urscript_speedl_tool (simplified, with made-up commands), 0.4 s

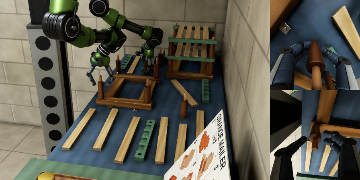R -164 575 1306, -3 100 -3, 100 3 3, 43, tips 0 -31 145, 12 30 146, -12 30 146. L 68 652 1686, -5 100 7, -52 -8 85, 21, tips 0 20 144, 12 -18 146, -12 -19 146. Base. Camera 688, 0 43 91, 100 0 0

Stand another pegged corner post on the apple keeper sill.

right: speedl(in_tool([-0.155, 0.058, -0.015, -0.11, 0.03, -0.11]), a=5)
right: rq_move(167)
right: set_thumb([0.000, 0.000, 0.000])
right: set_index([0.000, 0.000, 0.000])
right: set_middle([0.000, 0.000, 0.000])
left: speedl(in_tool([0.024, 0.008, -0.074, 0.03, 0.00, 0.02]), a=5)
left: rq_move(243)
left: set_thumb([0.000, 0.009, 0.006])
left: set_index([0.000, -0.001, 0.001])
left: set_middle([0.000, -0.005, 0.003])
set_base([0.000, 0.000, 0.000])
